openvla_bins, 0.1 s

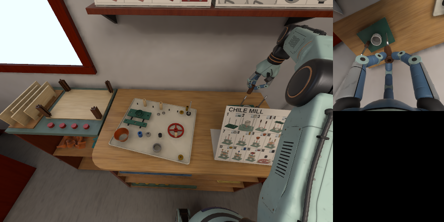R 463 -134 696, -4 57 82, -57 -69 44, 15, tips 0 -14 146, 13 9 146, -15 9 146. Base. Camera 701, 0 -63 -77

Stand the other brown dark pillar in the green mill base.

128 130 130 128 128 128 0 128 128 128 128 128 128 128 128 128 128 128 128
